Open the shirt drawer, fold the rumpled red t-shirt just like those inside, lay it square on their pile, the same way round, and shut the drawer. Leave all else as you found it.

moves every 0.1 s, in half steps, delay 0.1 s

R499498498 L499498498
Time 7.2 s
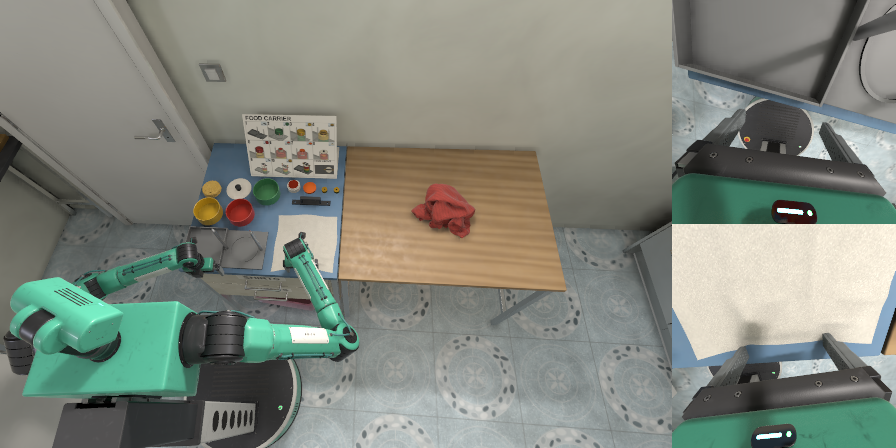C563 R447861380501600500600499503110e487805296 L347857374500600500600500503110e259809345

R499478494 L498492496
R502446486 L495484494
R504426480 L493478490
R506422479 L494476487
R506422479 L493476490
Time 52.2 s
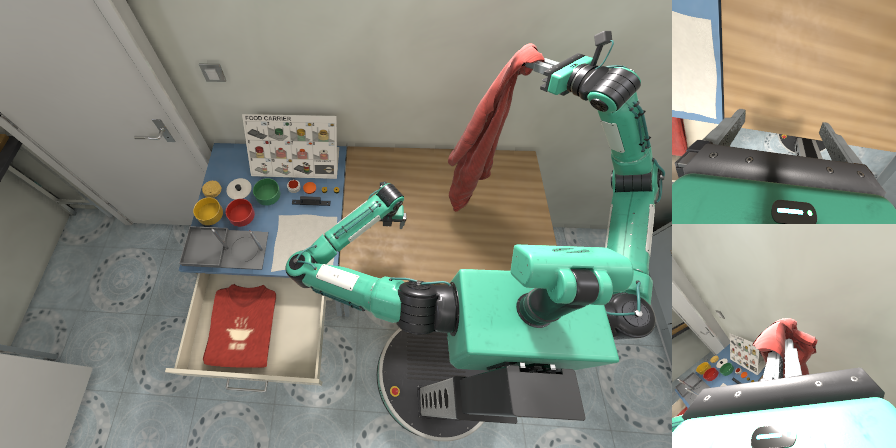C563 R616664448451529582586500551004e699721391 L531815405500600500600500494110e459777349

hold
hold
hold
E500489
E500465
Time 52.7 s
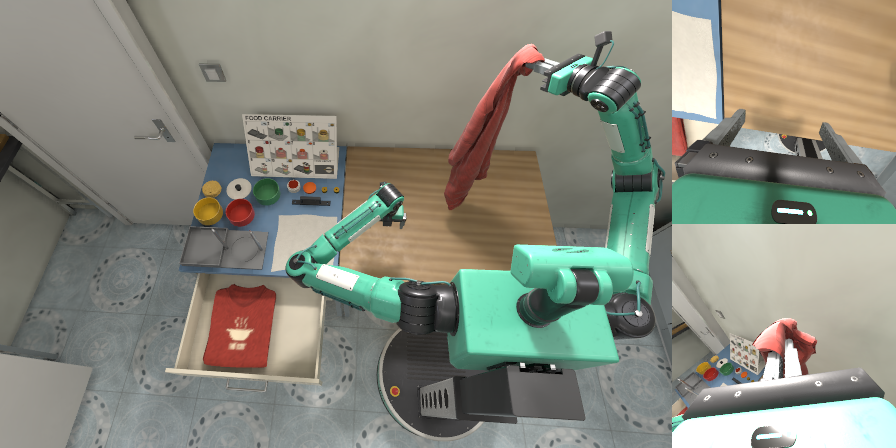C563 R616664448451529582586500551004e699721391 L531815405500600500600500494110e459777349

E500437
E500419
E500422
E500446
hold
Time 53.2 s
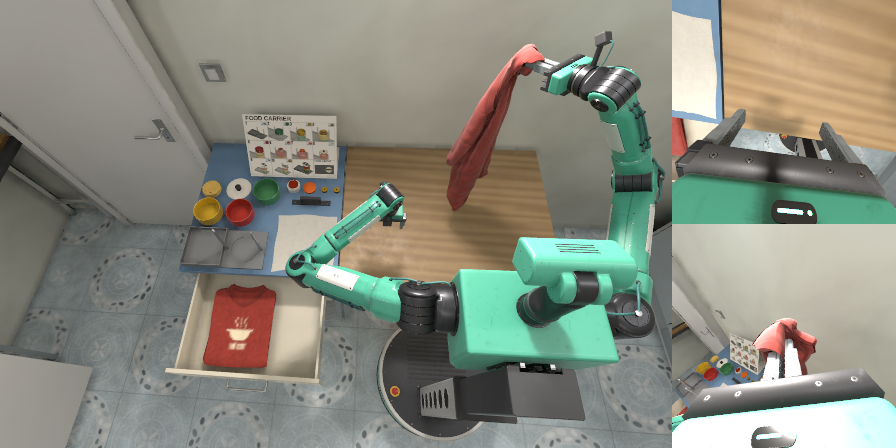C563 R616664448451529582586500551004e699721391 L531815405500600500600500494110e459777349

hold
hold
hold
hold
hold
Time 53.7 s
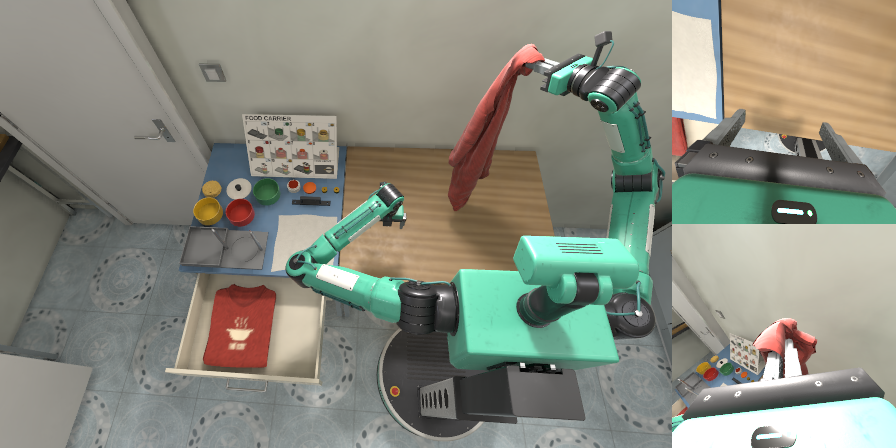C563 R616664448451529582586500551004e699721391 L531815405500600500600500494110e459777349

hold
hold
hold
hold
hold
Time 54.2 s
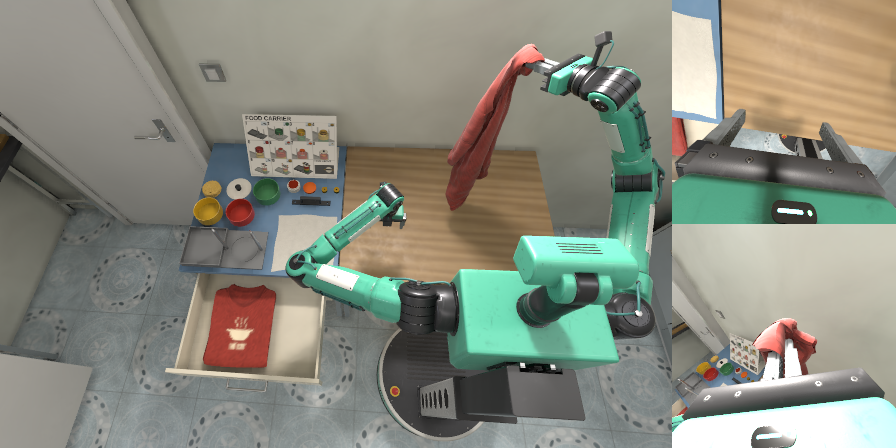C563 R616664448451529582586500551004e699721391 L531815405500600500600500494110e459777349

L502494498502500500460
L510480505510506495500
L517466513517512489500
R504496496 L519458517521514487500
L521456517521514487500
L523458517521514487500
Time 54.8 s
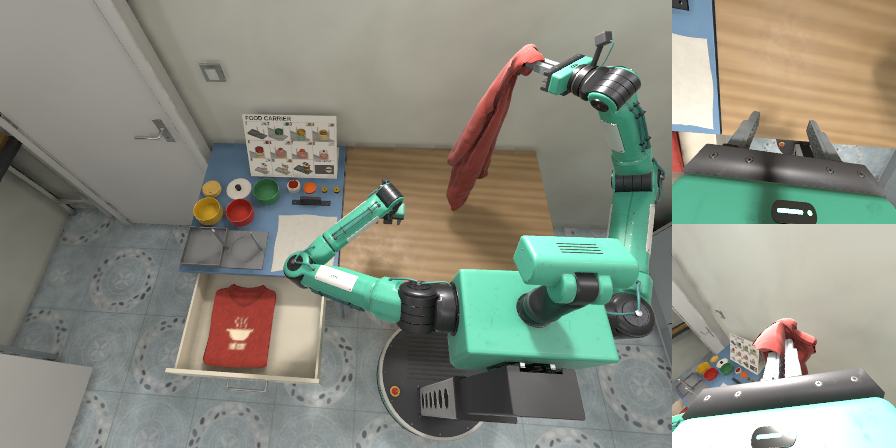C563 R616664448451529582586500551004e699721391 L534809408507599511599494486070e458775347

L523458519523516486500
L521458517523514486500
L523456517521514485500
L523454517521514485500
L521456517523514486500
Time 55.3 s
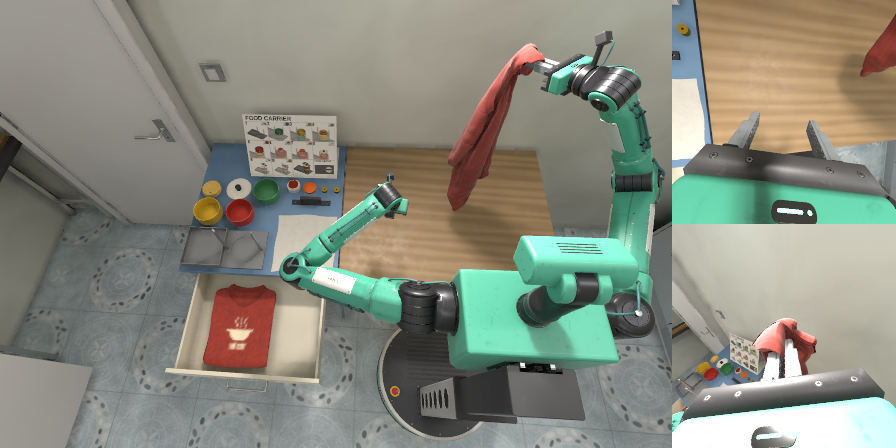C563 R616664448451529582586500551004e699721391 L540798413523593528595486471070e455772345

L521456515523514486500
L523454515523514486500
L525454514523514486500
L523454515521516487500
L523454515521516487500
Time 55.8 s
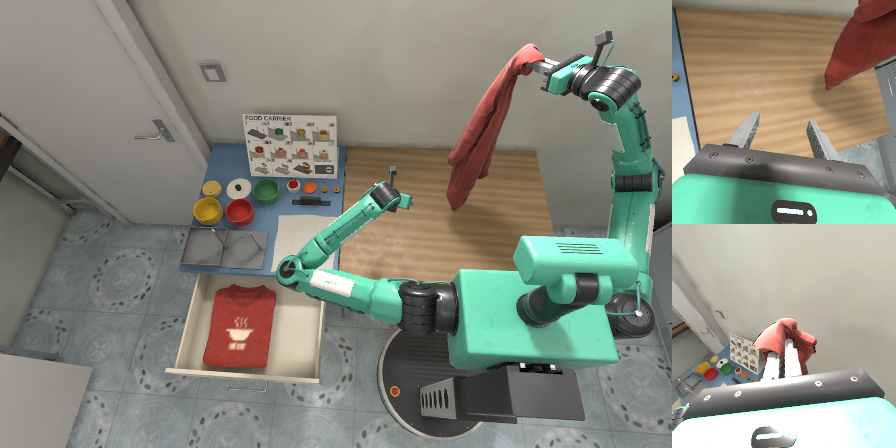C563 R616664448451529582586500551004e699721391 L546786418539582543588482455070e453771342

L523454515523514484500
L523454515523514484500
L521454515521514487500
L523454513521514487500
L523454513523514486500
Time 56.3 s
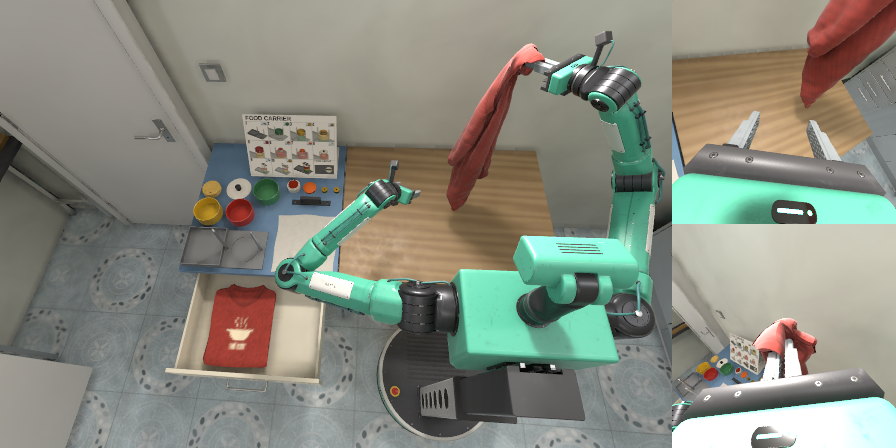C563 R616664448451529582586500551004e699721391 L551774423555566551578482440070e453771341

L523454513523514486500
L523452513523514484500
L523452511521514485500
L523452511521514487500
L521454511523514486500
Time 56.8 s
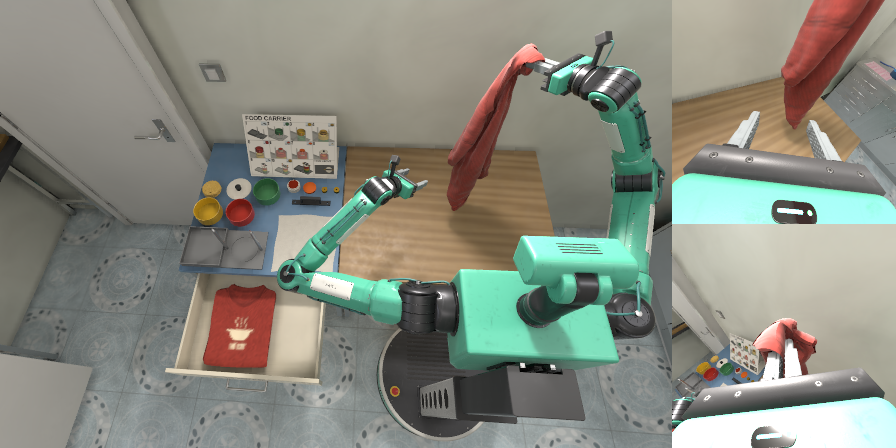C563 R616664448451529582586500551004e699721391 L557761427570546555567486427070e454773341

L521452511523516486500
L523452511523516486500
L523452511521514487500
L523454509521514485500
L519456509521512487500
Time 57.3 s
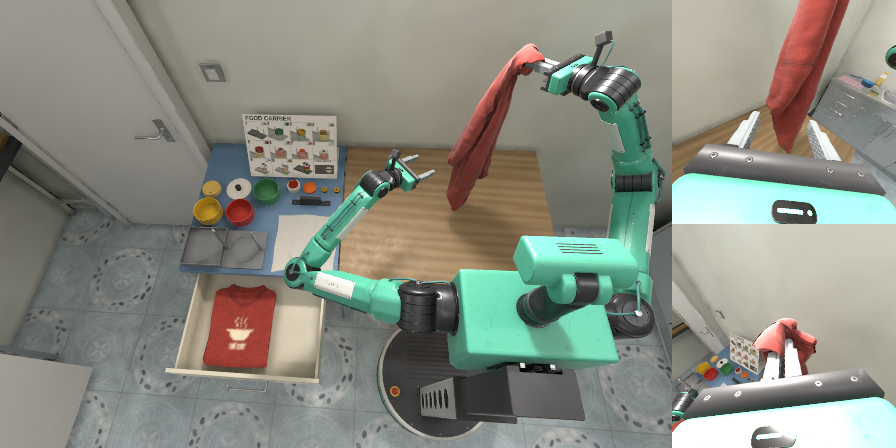C563 R616664448451529582586500551004e699721391 L562749431582526551554495416070e459779345

L512472503513508491500
hold
hold
hold
hold
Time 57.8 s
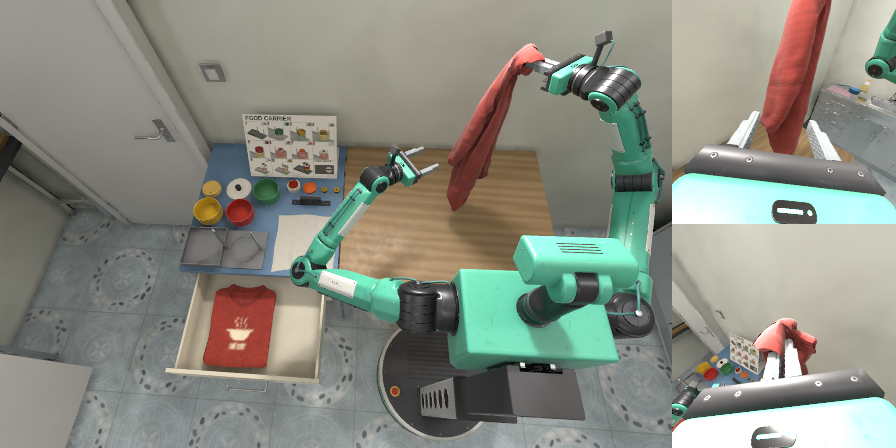C563 R616664448451529582586500551004e699721391 L565743432586515548549500413070e462783348

L504498498
L506498498
L506498498
hold
L504498496
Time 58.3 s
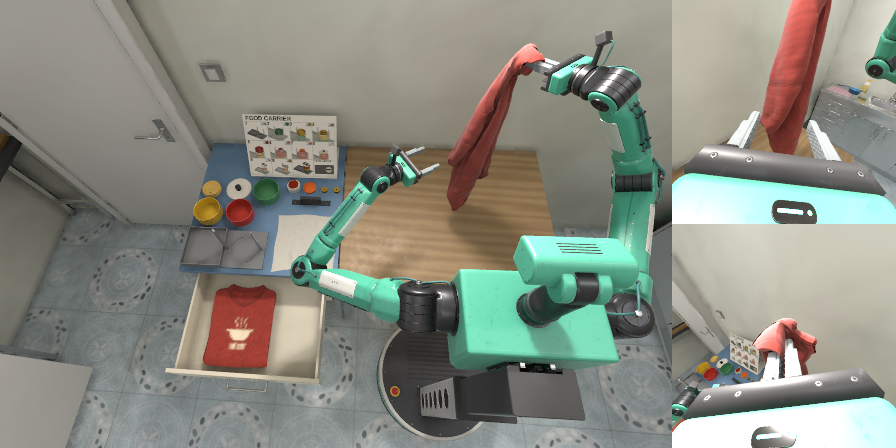C563 R616664448451529582586500551004e699721391 L565743432586515548549500413070e462783348

hold
L504498496500500502478
L514494493500490502500
L525490490500480500500
L531488486500476500500
L533486486500474500500
